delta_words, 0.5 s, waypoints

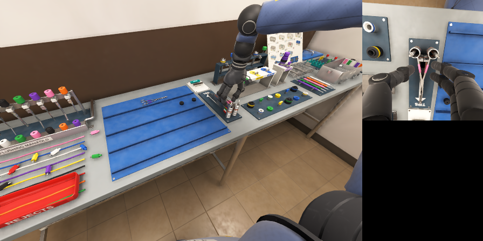R 251 458 620, 0 100 0, -90 0 -44, 38, tips 0 -31 177, 15 30 178, -15 30 178. Base. Head -14 44. Camera 539, 0 70 71, 100 0 0

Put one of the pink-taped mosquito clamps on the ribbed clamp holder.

R right 0 tipaway 0 close 18t500510500i500491500m500491500 E501500
